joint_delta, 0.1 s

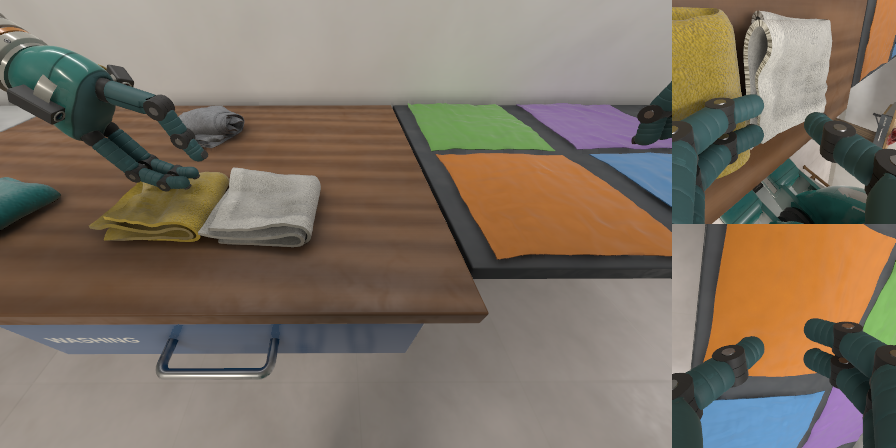R joints 82 99 -87 137 63 -54 48, 394 -319 931, 42 4 -91, 85 33 40, 27, tips 0 -22 145, 12 22 147, -12 21 147. L joints 46 63 -42 91 -62 67 -75, 449 185 881, -6 -76 -65, -5 -65 76, 27, tips 0 23 146, 12 -22 147, -12 -22 147. Torso joints 478. Base. Head 0 45. Camera 189 0 1034, 71 0 -71, 0 -100 0

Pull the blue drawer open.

R500500500500500500500499t500500500i500500500m500500500 L532529491517477520539501t500500500i500500500m500500500 B500500500
